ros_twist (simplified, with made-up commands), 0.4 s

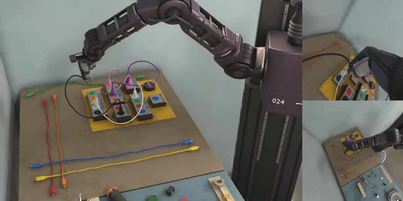R 139 -674 185, 1 -3 -100, -73 -68 1, 2, tips 12 29 104, 13 49 105, 5 38 52, -9 36 47, -18 35 42. Base. Camera 1180 -175 829, -81 -21 -55, -24 97 -1

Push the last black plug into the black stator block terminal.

twist: {linear: {x: 0.033, y: -0.024, z: -0.033}, angular: {x: 0.23, y: 0.31, z: 0.59}}
gripper: {position: 0.000}
thumb: {thumb_x: 0.000, thumb_y: 0.000, thumb_z: 0.000}
index: {index_x: 0.000, index_y: 0.000, index_z: 0.000}
middle: {middle_x: 0.000, middle_y: 0.000, middle_z: 0.000}
ring: {ring_x: 0.000, ring_y: 0.000, ring_z: 0.000}
little: {little_x: 0.000, little_y: 0.000, little_z: 0.000}
cmd_vel: {linear: {x: 0.000, y: 0.000}, angular: {z: 0.000}}
